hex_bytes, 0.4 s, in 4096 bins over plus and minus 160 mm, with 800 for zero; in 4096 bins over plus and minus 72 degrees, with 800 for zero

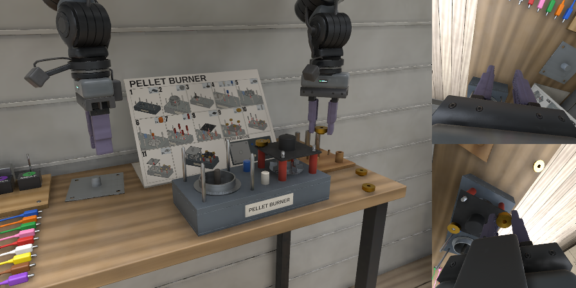R 233 206 730, -1 100 0, 90 1 -43, 29. L -218 186 587, 0 100 0, -51 0 86, 36. Base. Camera 373, -1 31 95, 100 3 0

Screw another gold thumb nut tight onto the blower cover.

7657798727FB7FF5ACCA38008008008008008009DC800800800
